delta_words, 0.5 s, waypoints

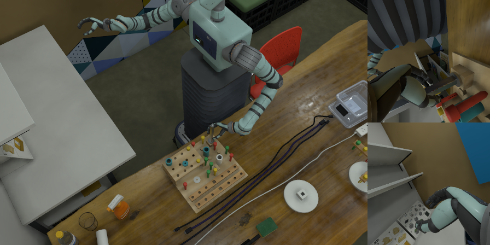R -551 1269 1284, -80 23 -55, -59 -15 80, 42, tips 13 12 104, 18 67 105, 3 67 105. L 110 1706 899, -71 54 -46, 54 0 -84, 30, tips 13 -18 105, 18 -61 105, 3 -61 105. Base. Camera 1809, -2 87 50, 100 3 0

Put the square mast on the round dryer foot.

R right 1 up 1 away 1 tipaway 0 open 1i500500500m500500500 L right 0 tipaway 0 close 10t500495500i500505500m500505500 B501500500
